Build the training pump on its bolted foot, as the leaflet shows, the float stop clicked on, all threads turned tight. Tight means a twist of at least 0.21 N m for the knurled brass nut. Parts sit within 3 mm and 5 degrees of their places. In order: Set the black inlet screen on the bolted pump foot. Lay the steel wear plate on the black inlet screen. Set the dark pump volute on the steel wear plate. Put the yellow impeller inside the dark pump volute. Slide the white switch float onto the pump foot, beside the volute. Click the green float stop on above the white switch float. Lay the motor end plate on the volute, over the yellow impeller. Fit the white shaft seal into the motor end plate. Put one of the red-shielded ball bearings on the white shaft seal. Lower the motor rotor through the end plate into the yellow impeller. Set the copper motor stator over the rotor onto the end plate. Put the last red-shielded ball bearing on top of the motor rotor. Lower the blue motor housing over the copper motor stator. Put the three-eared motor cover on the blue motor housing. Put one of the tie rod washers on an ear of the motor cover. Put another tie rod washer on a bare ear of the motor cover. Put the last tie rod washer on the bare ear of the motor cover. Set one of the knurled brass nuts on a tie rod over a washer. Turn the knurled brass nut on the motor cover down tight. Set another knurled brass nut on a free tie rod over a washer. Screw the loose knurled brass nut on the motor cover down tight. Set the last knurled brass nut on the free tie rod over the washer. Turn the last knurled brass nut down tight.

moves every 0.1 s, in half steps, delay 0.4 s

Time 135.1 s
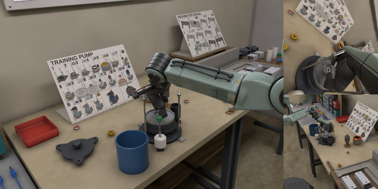C524 R510605446525596511472497596018t522530629i523581631m508552589r487548579e579553363

R499424502
R494428501
R484444495499504502500
R466462492498508503500
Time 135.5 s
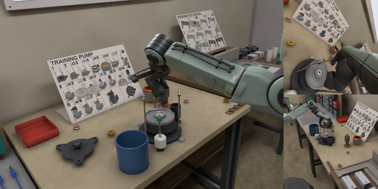C524 R510590446525596511472496596016t522532629i523581631m508552589r487548580e577553364

R445488486496514505500
R424510481496518505500
R412526474497522508500
R409536472497524510500
